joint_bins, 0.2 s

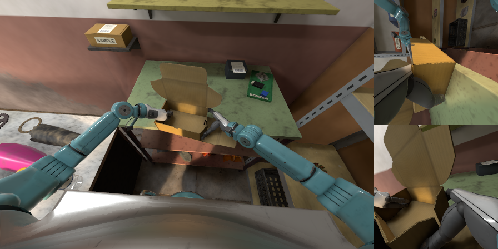R joints 28 38 -52 103 40 -22 65, 473 -41 837, 0 83 -55, 100 2 3, 96, tips 17 -30 111, 21 124 110, 4 121 115. L joints 28 35 -33 96 75 -45 -101, 532 139 825, 70 -18 -69, 21 98 -4, 6, tips 17 -33 124, 21 -54 123, 4 -55 124. Torso joints 299. Base. Head 4 57. Camera 139 4 1341, 54 4 -84, 7 -100 0

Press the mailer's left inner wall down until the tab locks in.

129 128 128 128 129 128 128 255 128 128 128 128 128 128 128 128 128 128 128 128 126 130 129 125 0 128 128 128 128 128 128 128 128 128 128 128 128 128 128 128
